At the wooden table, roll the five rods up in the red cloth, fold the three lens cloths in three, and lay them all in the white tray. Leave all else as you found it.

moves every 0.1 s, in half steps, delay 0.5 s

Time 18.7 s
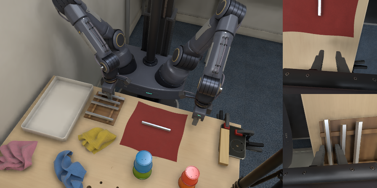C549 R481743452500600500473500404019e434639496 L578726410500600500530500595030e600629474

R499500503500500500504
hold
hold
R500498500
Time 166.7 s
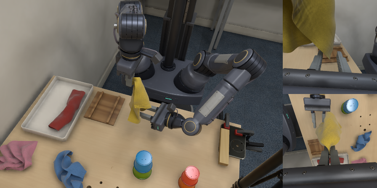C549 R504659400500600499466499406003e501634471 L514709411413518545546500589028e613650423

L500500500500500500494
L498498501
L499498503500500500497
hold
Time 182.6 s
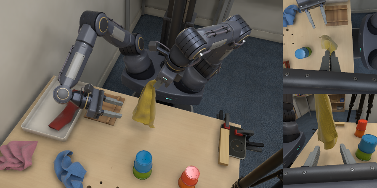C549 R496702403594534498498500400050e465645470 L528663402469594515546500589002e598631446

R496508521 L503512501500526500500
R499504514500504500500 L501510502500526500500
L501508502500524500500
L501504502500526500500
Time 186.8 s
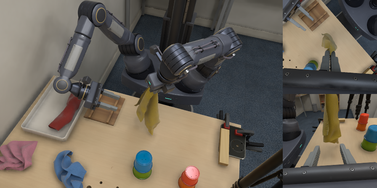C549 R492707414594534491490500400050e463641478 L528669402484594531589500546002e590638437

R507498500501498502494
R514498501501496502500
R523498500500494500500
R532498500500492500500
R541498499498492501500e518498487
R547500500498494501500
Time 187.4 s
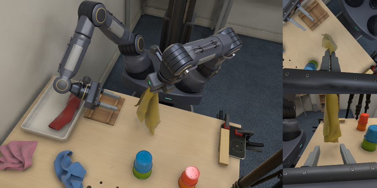C549 R492707414594534491490500400050e463641478 L528669402484594531589500546002e590638437

R548504502500494500500
R545506501500494500496
R544508500500494500500
R542508501
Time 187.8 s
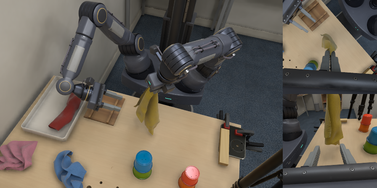C549 R499706414594535496496500400050e466641477 L528669402484594531589500546002e590638437

R536510502500498500500
R532510502
R524508502
R520506502
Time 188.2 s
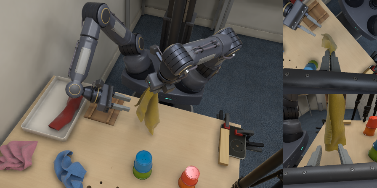C549 R507708414594535500500500400040e468641475 L528669402484594531589500546002e590638437

R514504501
R510502501
R505500501
hold
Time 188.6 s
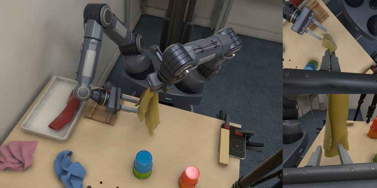C549 R514710414594534501501500400040e470641474 L528669402484594531589500546002e590638437

hold
hold
hold
hold
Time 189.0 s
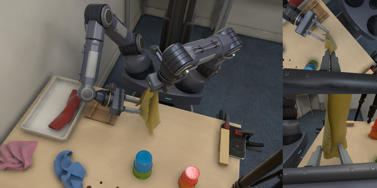C549 R517711414594534501501500400040e470641473 L528669402484594531589500546002e590638437

hold
R499500503500500500494
R500502504
R499504505
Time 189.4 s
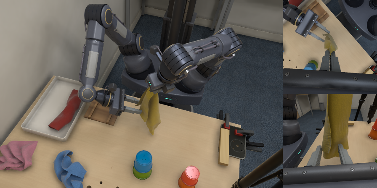C549 R517711414594534501501500400040e470641473 L528669402484594531589500546002e590638437

R499506505500500500494
hold
R502500503500500500494
hold
R501498502498500501494
hold
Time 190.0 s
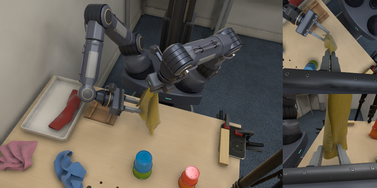C549 R516712414594534501501500400028e470641473 L528669402484594531589500546002e590638437

R501498502500500500494
hold
R501498502500500500497
hold
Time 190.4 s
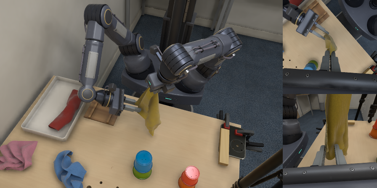C549 R516712415594534501501500400016e470641473 L528669402484594531589500546002e590638437

R501500502500500500497
hold
hold
hold
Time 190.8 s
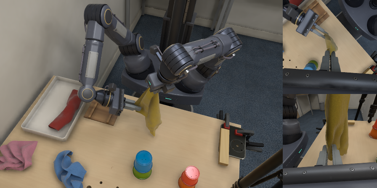C549 R516712415594534501501500400004e470641473 L528669402484594531589500546002e590638437

hold
R501498502500500500504
hold
hold
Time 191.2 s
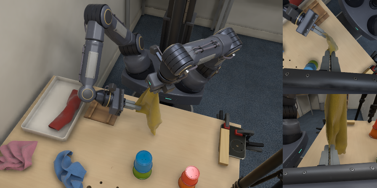C549 R516712415594534501501500400002e470641473 L528669402484594531589500546002e590638437

hold
R498498501498500501524
R496496500
R494496501500500500500
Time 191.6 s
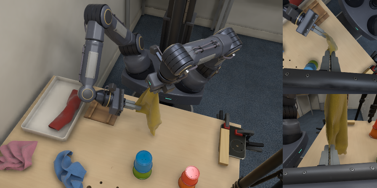C549 R516712415594534501501500400002e470641473 L528669402484594531589500546002e590638437

hold
R497498502
R496496500
hold
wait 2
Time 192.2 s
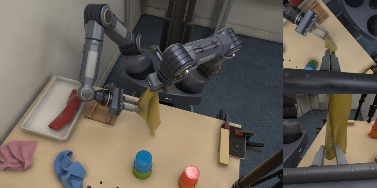C549 R515712415594534501501500400026e469641474 L528669402484594531589500546002e590638437

hold
hold
hold
hold
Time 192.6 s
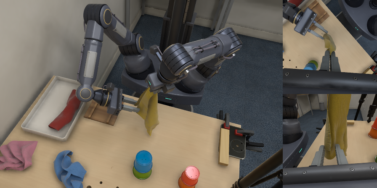C549 R514711414594534501501500400026e469641474 L528669402484594531589500546002e590638437

hold
hold
hold
hold
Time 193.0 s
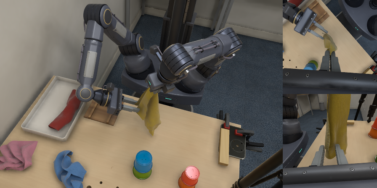C549 R514711414594534501501500400026e469641474 L528669402484594531589500546002e590638437

hold
hold
hold
hold
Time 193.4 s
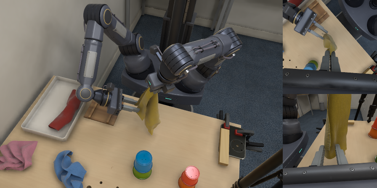C549 R515711414594534501501500400026e469641474 L528669402484594531589500546002e590638437

hold
hold
hold
hold
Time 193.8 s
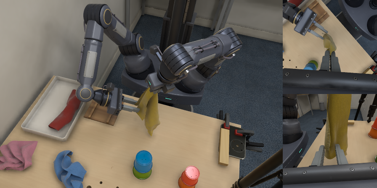C549 R515711414594534501501500400026e469641474 L528669402484594531589500546002e590638437

hold
hold
R497498502
R493496504
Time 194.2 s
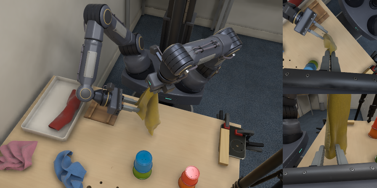C549 R515711414594534501501500400026e469641474 L528669402484594531589500546002e590638437

R493496504
R495496503
R497498502
R498498501
hold
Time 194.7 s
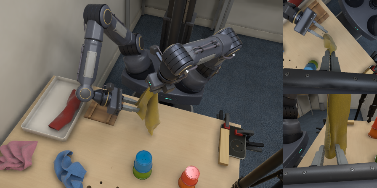C549 R514711415594534501501500400026e469641474 L528669402484594531589500546002e590638437

hold
hold
R500500504500500500494
hold
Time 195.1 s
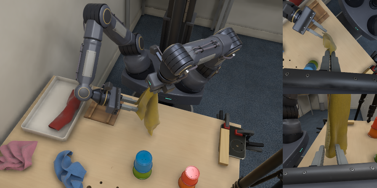C549 R513711415594534501501500400026e469641474 L528669402484594531589500546002e590638437

R500498504
R500498504
hold
R502500503500500500494
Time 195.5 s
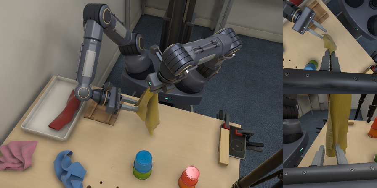C549 R513711415594534501501500400026e469641474 L528669402484594531589500546002e590638437

hold
R501498502
hold
hold
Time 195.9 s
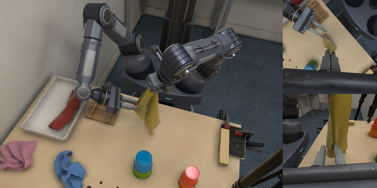C549 R513711416594534501501500400020e469641475 L528669402484594531589500546002e590638437

hold
R504500502500500500495
R505500501
R506500503
R505500501
R504500502498500501497
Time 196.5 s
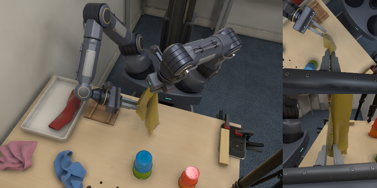C549 R513711416594534501501500400014e469641475 L528669402484594531589500546002e590638437

hold
R501498502500500500497
R501498502
hold
